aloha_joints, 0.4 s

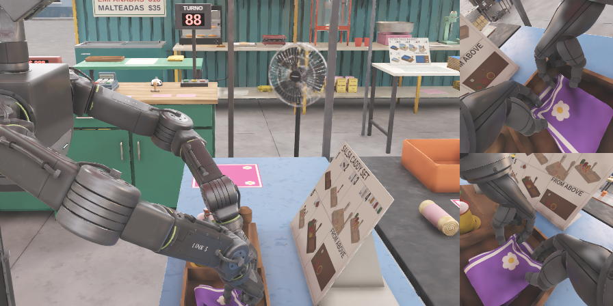R joints 80 43 -116 88 96 -25 24, 514 -142 47, -33 28 -90, 89 40 -21, 22, tips 12 22 104, 20 57 105, 5 57 105, -8 34 54, -18 34 48. L joints 68 9 -96 75 56 -59 63, 513 -68 47, -31 -5 -95, -92 25 29, 22, tips 12 -22 105, 20 -57 105, 5 -57 105, -8 -34 53, -18 -33 48. Torso joints 821. Base. Camera 476 -1062 670, 3 95 -31, 100 -3 0
[1.187, 0.162, -1.673, 1.316, 0.972, -1.038, 1.108, 0.27, 0.012, -0.022, 0.105, 0.020, -0.057, 0.105, 0.005, -0.057, 0.105, -0.008, -0.034, 0.053, -0.018, -0.033, 0.048, 1.393, 0.757, -2.027, 1.535, 1.680, -0.443, 0.414, 0.28, 0.012, 0.022, 0.104, 0.020, 0.057, 0.105, 0.005, 0.057, 0.105, -0.008, 0.034, 0.054, -0.018, 0.034, 0.048, 0.821, 0.000, 0.000, 0.000]

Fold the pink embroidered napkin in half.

[1.246, 0.219, -1.718, 1.508, 0.783, -1.051, 1.256, 0.28, 0.012, -0.021, 0.105, 0.020, -0.056, 0.105, 0.006, -0.057, 0.105, -0.008, -0.034, 0.054, -0.017, -0.032, 0.050, 1.467, 0.841, -2.064, 1.718, 1.224, -0.363, 0.773, 0.28, 0.012, 0.022, 0.104, 0.020, 0.057, 0.105, 0.005, 0.057, 0.105, -0.008, 0.034, 0.055, -0.017, 0.033, 0.050, 0.820, 0.000, 0.000, 0.000]
